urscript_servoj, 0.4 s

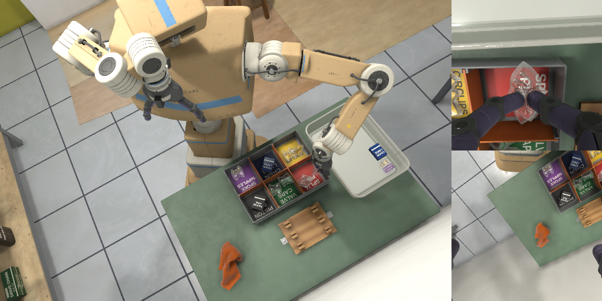R joints 155 -18 -125 51 69 107 -147, 254 44 618, 9 0 -100, 0 100 0, 126, tips 0 -74 146, 0 74 147. L joints 26 85 -63 121 -59 -22 -27, 192 460 95, 1 1 -100, 82 58 1, 1, tips 0 8 145, 0 -10 145. Torso joints 646. Base. Camera 658 330 1440, -36 -16 -92, -10 99 -13
servoj([2.6980, -0.3141, -2.1820, 0.8968, 1.1961, 1.8658, -2.5628]) # right
rq_move(0) # right
set_thumb([0.000, -0.074, 0.146]) # right
set_index([0.000, 0.074, 0.147]) # right
servoj([0.4593, 1.4899, -1.0959, 2.1051, -1.0312, -0.3867, -0.4656]) # left
rq_move(252) # left
set_thumb([0.000, 0.008, 0.145]) # left
set_index([0.000, -0.010, 0.145]) # left
set_torso([0.646])
set_base([0.000, 0.000, 0.0000])

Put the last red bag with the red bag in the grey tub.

servoj([2.6984, -0.3133, -2.1786, 0.8958, 1.1919, 1.8683, -2.5650]) # right
servoj([0.4545, 1.3313, -1.2566, 1.9407, -0.8771, -0.4790, -0.5823]) # left
rq_move(255) # left
set_thumb([0.000, -0.001, 0.141]) # left
set_index([0.000, 0.002, 0.140]) # left
set_base([0.000, 0.000, -0.0003])
